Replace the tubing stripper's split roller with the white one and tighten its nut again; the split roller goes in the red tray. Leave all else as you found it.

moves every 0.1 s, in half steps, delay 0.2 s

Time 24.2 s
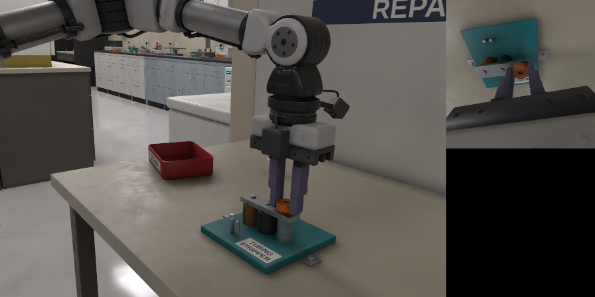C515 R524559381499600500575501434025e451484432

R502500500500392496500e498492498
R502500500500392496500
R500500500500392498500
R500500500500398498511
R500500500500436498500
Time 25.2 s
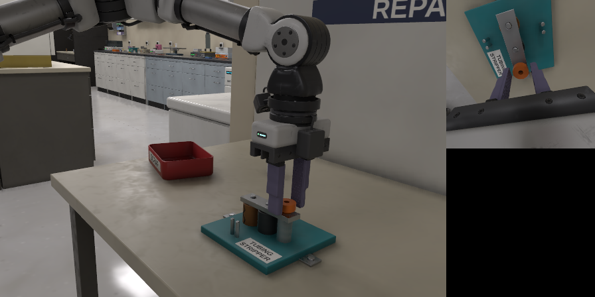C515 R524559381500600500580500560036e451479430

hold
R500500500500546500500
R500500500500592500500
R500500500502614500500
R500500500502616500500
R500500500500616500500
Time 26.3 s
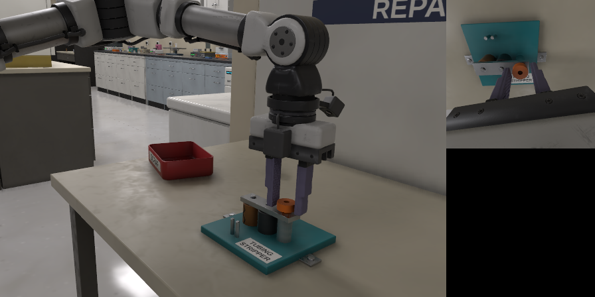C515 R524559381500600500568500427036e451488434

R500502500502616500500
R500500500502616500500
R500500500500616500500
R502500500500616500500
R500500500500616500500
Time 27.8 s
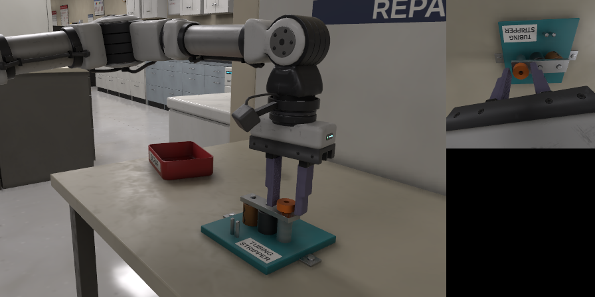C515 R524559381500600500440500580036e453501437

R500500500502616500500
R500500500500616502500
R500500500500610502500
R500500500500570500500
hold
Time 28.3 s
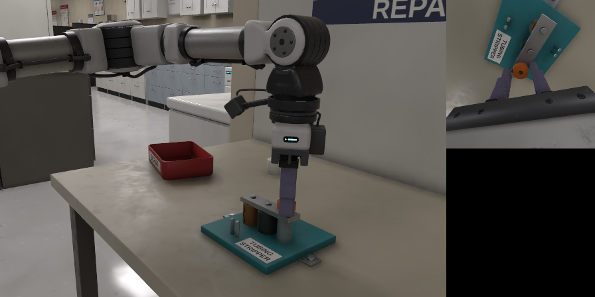C515 R524559381500600500529500596036e453503437

R500500500500504500500
R500500500500500500464
hold
hold
hold
hold
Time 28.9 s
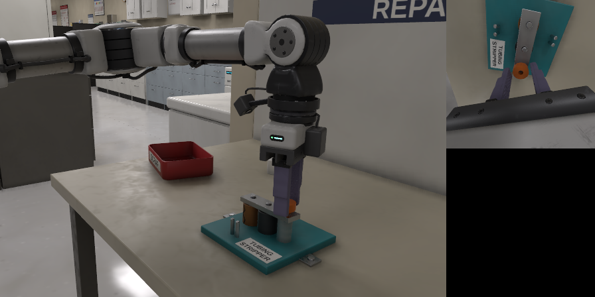C515 R524559381500600500548500588033e453503437

hold
R500500500500492500500
R500500500500454500500
R500500500500412500500
R500500500500390500500
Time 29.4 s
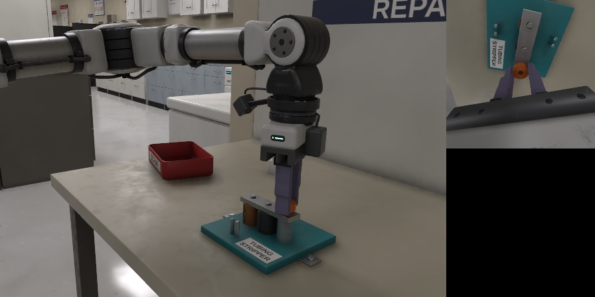C515 R524559381500600500537500593027e453503437

R500500500500384500500
R500500500500384498500e502496498
R500500498500384498500
R500500498498384498500
R500500498498384498500
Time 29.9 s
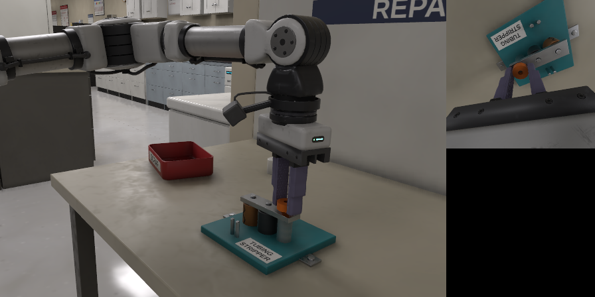C515 R524559381500600501440499580027e453501437

R500500498498384498500
R500500498498384498500
R500500498498384498500
R500500498498384496500
R502500498500384496500
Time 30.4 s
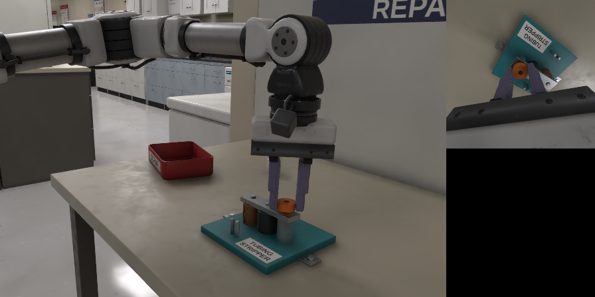C515 R524559381499600500401499488027e453498436

R502500498500384498500
R502500498500384498500
R502500498500384498500
R502500498500384496500
R502500498500384496500
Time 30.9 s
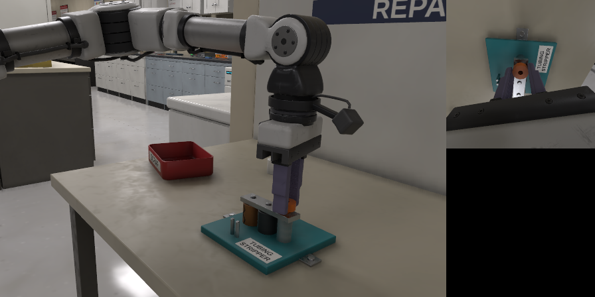C515 R524559381499600500451499413026e452495436

R502500498500384498500
R502500498500384498500
R502500498500384498500
R502500500500382498500
R502500500500382498500
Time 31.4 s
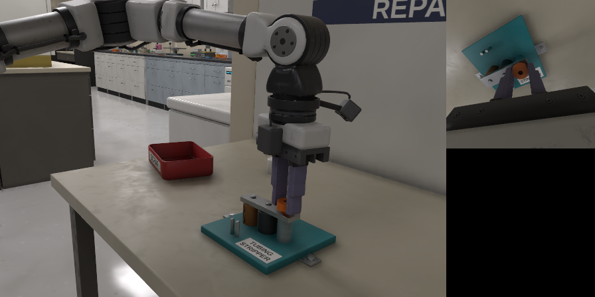C515 R524559381500600500551500414026e452490435

R502500500500384498500
R502500500500384498500
R502500500500384498500
R502500500500384498500
R500500500500392498510
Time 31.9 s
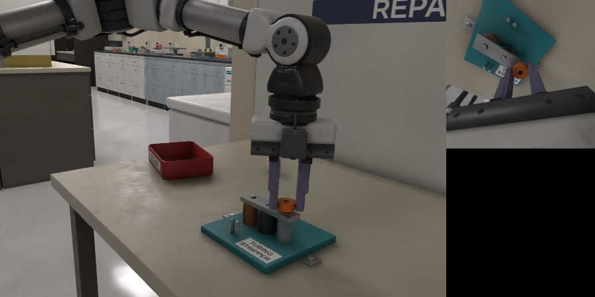C515 R524559381499600500600501502026e451484432

R500500500500430498509
hold
R500500500500496498500
hold
hold
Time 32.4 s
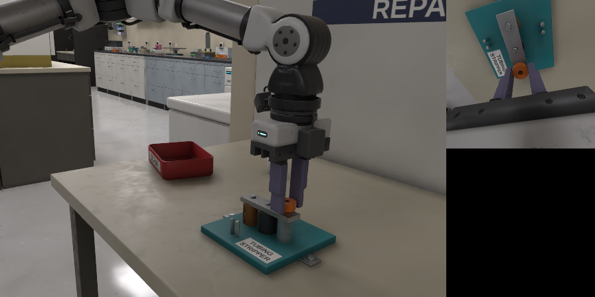C515 R524559381499600500580501560036e451479430

hold
hold
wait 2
R500500500500546500500
R500500500502592500500
R500500500502614500500
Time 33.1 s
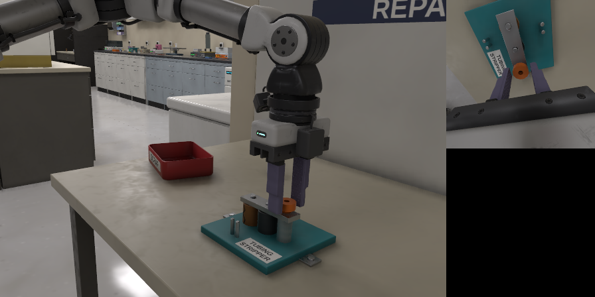C515 R524558381500600500586500550035e451480431

R500500500500616500500
R500500500500616502500
R502500500502616500500
R500500498502616500500
R500500500500616500500
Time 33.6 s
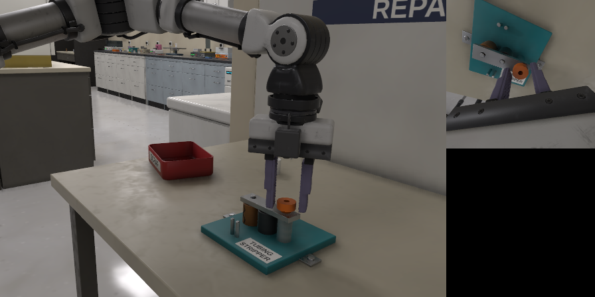C515 R524559381500600500592500461035e451485433

R500500500500616502500
R500500500500616500500
R500500500500616500500
R500500502502616500500
R500502500502616500500
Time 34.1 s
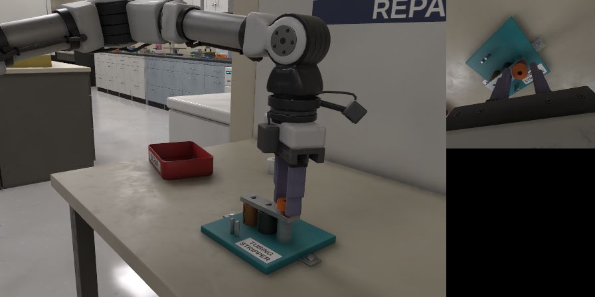C515 R524558381500600500501500400035e452492435

R500500500500616500500
R500500500500616502500
R500500500502616502500
R500500500502616500500
R500500500500616500500
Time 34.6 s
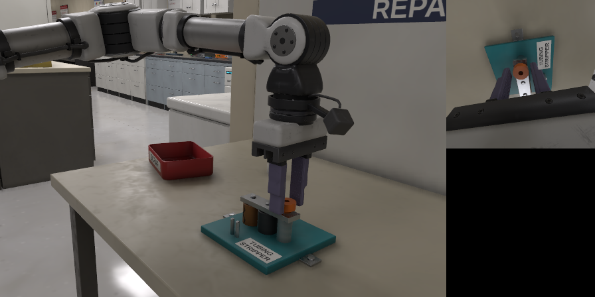C515 R524559381500600500414500449035e452496436

R500500500500616502500
R500500500502616500500
R500500500502616500500
R500500500500616502500
R500500500500616502500
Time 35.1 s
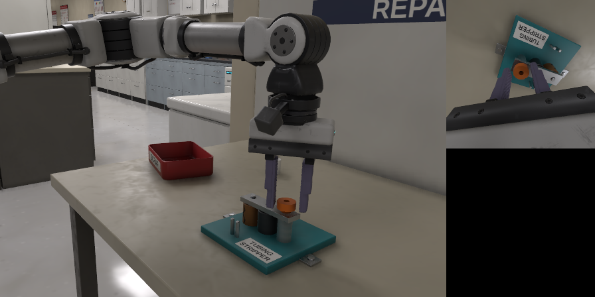C515 R524559381500600500408500539035e452499436

R500500500500616500500
R500500500502616500500
R500500500502616500500
R500502500500616500500
R500500500500608502500
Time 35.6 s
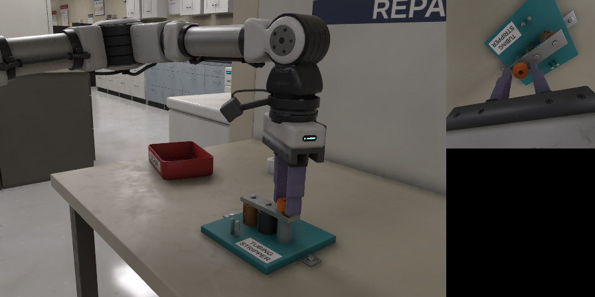C515 R524558381500600500498500600035e453502437

R500500500502570500500
R500500500502528500500
hold
R500500500500500500464
hold
